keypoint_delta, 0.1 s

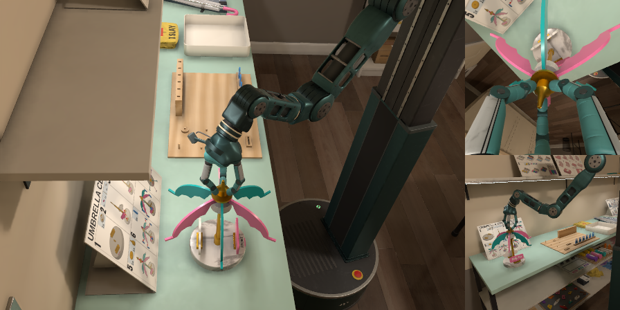R 40 899 743, 5 98 -21, 88 6 48, 25, tips 0 -20 153, 19 11 153, -18 10 153. Base. Camera 1183, 5 72 69, 100 -7 0

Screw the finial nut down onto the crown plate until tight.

R511501499493500518470498481t500509496i486492493m513492493 B500500500
